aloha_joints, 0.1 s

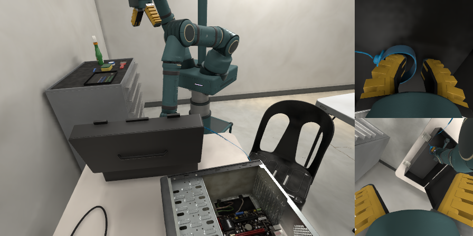R joints -36 24 2 89 -17 80 43, 463 37 557, 0 0 -100, 0 100 0, 87. L joints -9 72 -27 93 24 12 116, 565 201 22, 10 1 -100, 64 76 7, 26. Torso joints 185. Camera 1012 677 626, -63 -58 -52, -65 76 -6
[-0.153, 1.263, -0.466, 1.628, 0.424, 0.207, 2.032, 0.30, -0.630, 0.427, 0.035, 1.546, -0.292, 1.398, 0.747, 1.00, 0.185]

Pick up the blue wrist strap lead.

[-0.205, 1.160, -0.491, 1.712, 0.397, 0.235, 2.055, 0.28, -0.630, 0.427, 0.035, 1.547, -0.292, 1.397, 0.747, 1.00, 0.185]
